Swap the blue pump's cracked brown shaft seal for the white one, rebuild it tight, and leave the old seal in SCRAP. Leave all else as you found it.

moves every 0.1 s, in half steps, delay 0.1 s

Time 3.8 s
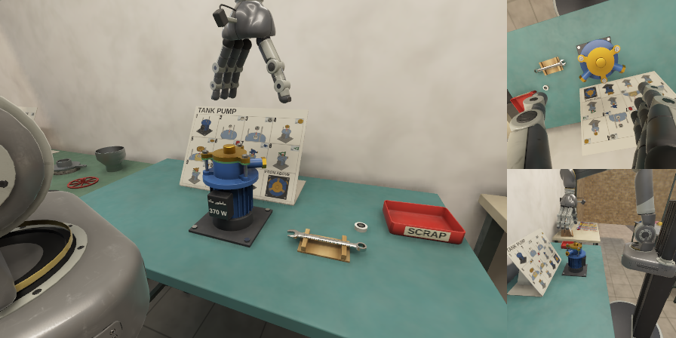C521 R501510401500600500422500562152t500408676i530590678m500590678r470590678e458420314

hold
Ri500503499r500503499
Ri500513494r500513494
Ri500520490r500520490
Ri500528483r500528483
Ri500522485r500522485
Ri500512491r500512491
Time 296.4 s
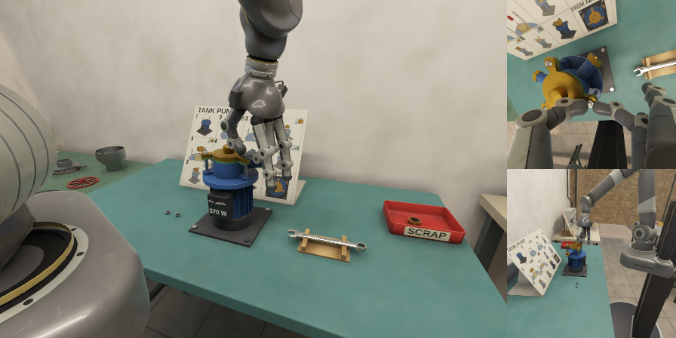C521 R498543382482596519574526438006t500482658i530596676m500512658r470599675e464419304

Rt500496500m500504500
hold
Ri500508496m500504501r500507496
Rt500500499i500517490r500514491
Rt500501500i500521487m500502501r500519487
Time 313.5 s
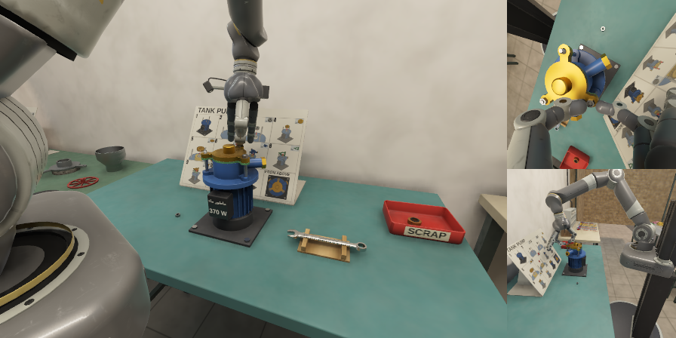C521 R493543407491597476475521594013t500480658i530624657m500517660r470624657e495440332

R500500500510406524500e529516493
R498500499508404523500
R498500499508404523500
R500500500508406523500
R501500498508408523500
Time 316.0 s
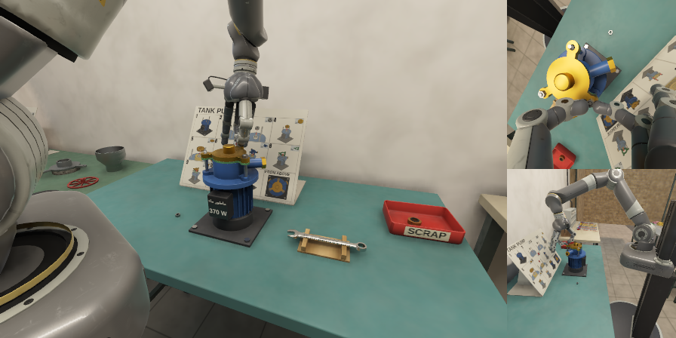C521 R493542408491597476486523596006t500483658i530606670m500512659r470604672e494439333

R500502500490594476500i500492504r500495502
R500502500490594476500
R500502500490596476500i500496502r500495502e481492503
R500502500492594477500
R500502500492594477500
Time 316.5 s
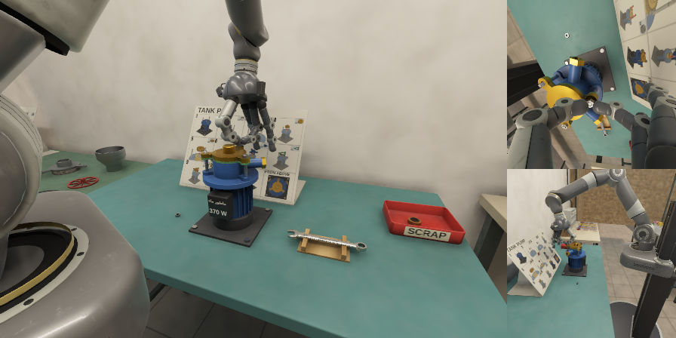C521 R493542407490596476580522556006t500483658i530597675m500512660r470597675e486436335

R500504500491594474500
R500504500490596476500
R500504500490596476500e484496506
R500504500490594476500
R502504501490594476500
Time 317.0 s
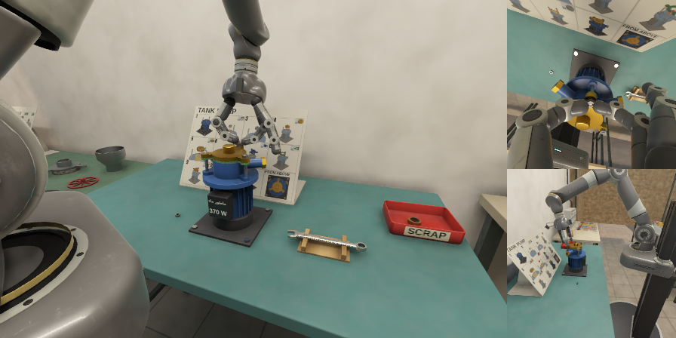C521 R493542407490597476597504476006t500483657i530596676m500512660r470596675e481434336

R500504500490594476500
R500504500490594476500
R501504498490596476500
R501504498490596476500
R501504498490594476500e487498508
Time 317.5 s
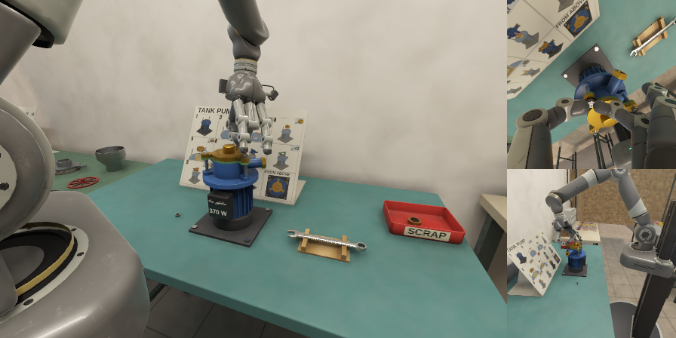C521 R493542407490597476528480406006t500484657i530596676m500513661r470596675e474433338

R501504498490594476500i500499500m500491495r500499501
R500504500490592476500
R500504500491562484500
R501502498496522495500
hold
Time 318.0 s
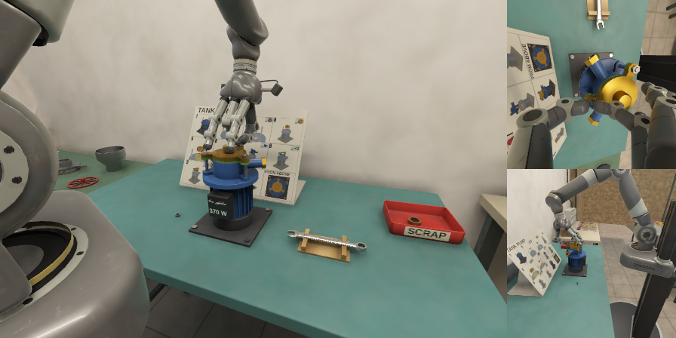C521 R493542407490597476453474416006t500484657i530595676m500513661r470595676e470432340

hold
Rt500503499m500494497
Rt500501500m500499500
Rt500499500m500501500
R501504498502496501500t500497500m500503500
R501504498503476507500t500496500m500504500
R500502500505454511500t500497500
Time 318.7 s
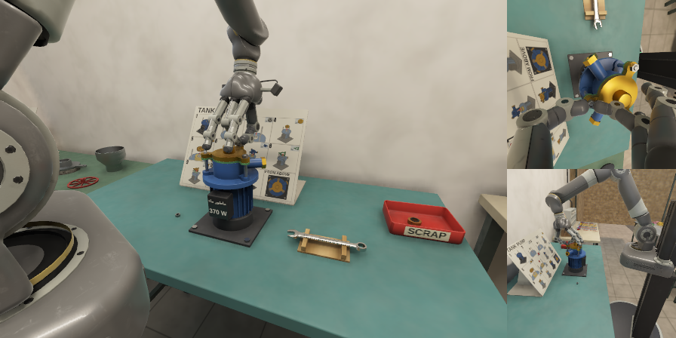C521 R493543407491597476454474415007t500483657i530595676m500514660r470595676e470432340

R500500500506430516500t500499500i500502499m500502500r500502499
R500500500508412523500
R502500501510406524500i500507497m500501500r500507497e526504491
R503500500510406524500i500513494r500513493
R501500498510406524500i500514493r500514492
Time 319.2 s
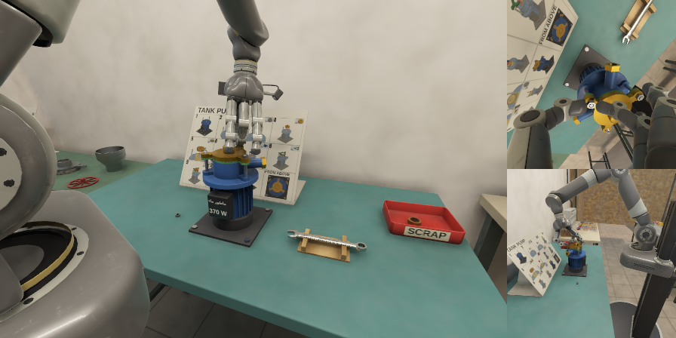C521 R493543407491597476524479405013t500481657i530597675m500517661r470598675e475433338

R499500502510404524500i500514491r500514491
R500500503508404523500i500511492r500511492
R502500501508406523500i500511492m500500499r500510492
R500500500510406524500i500509493r500509493e526508491
R500500500509404526500t500500501
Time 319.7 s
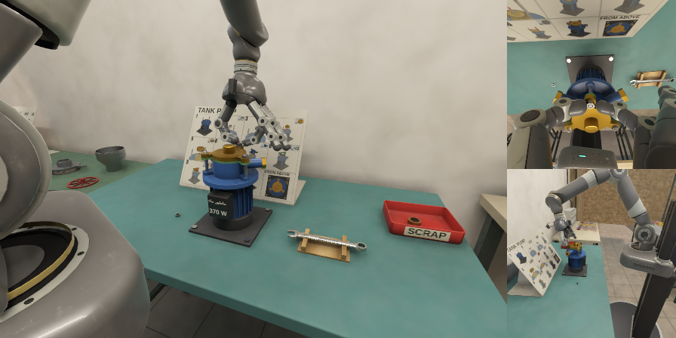C521 R493543407491597476596502472013t500481657i530620661m500518660r470618662e481434336

R500500500507404525500i500502498r500504497
R499500502510406524500i500503497
R500500500510406524500i500504496
R501500498508406523500i500505496e529510493
R499500502508406523500
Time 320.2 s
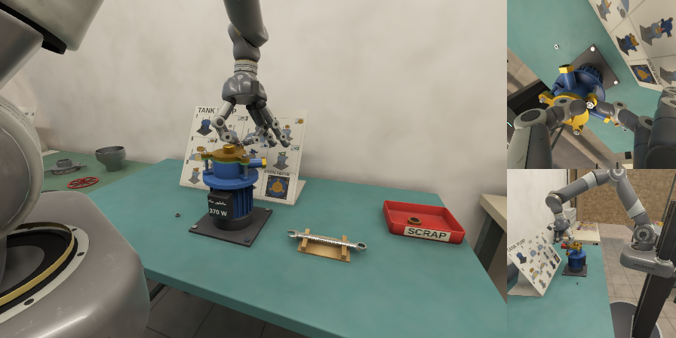C521 R493543407491597476581521554014t500480658i530621660m500517660r470624658e486436335

R499500502510406524500
R498500499510406524500i500501499r500501499
R500500500508404523500
R500500500508404523500
R498500499508406523500m500499500e528516495
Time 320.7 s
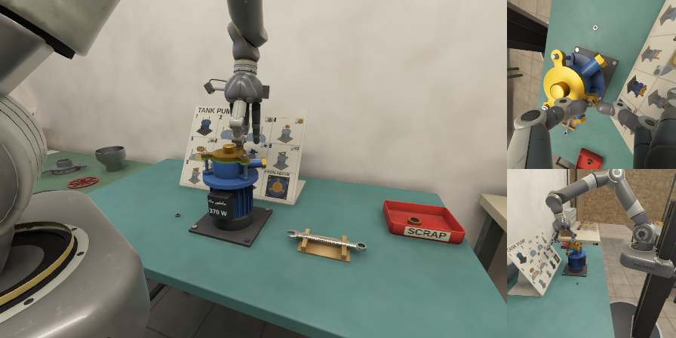C521 R493543408491597476499524597014t500480658i530625657m500518660r470624658e493439333

R498500499508406523500
R500500500508404523500
R498500499507404525500
R498500499507406525500
R501500498510406524500e526518494
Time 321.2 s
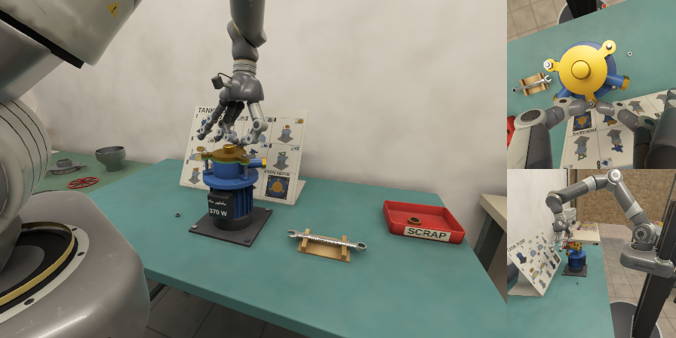C521 R492543407491597476417506556013t500480658i530625657m500517660r470624658e499442331

R500500500509412521500
R501500498505446513500
hold
hold
hold
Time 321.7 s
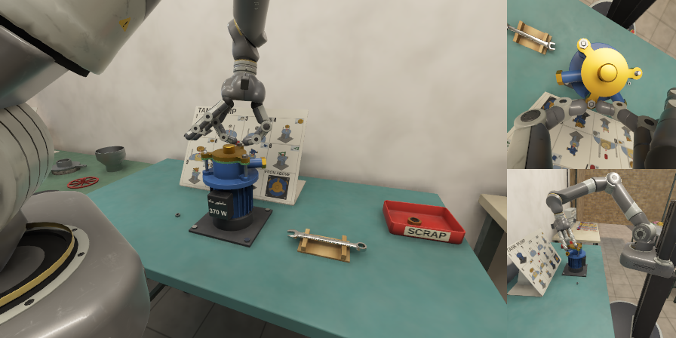C521 R493543407490597476401490498013t500480658i530625657m500517660r470624658e504445330

Rt500505500m500495500
hold
Rt500500499m500495500
R500500500498504499500t500500499i500499501m500498499r500501499
R500502500497522493500t500502498i500496503m500496497r500499501
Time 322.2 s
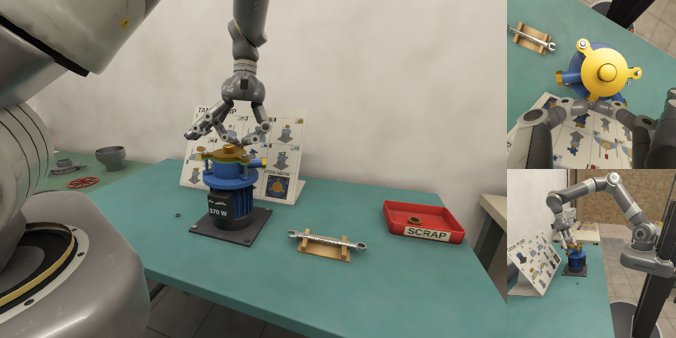C521 R493543407490597476401490499008t500483658i530625657m500514661r470624658e503445330

R500502500496546488500i500494505r500497503
R500500500494570484500t500503499i500493506m500495498r500496504
R502500501492586480500i500492506r500496504e487490505
R502502501490594476500i500493505
R502502501490596476500r500498502
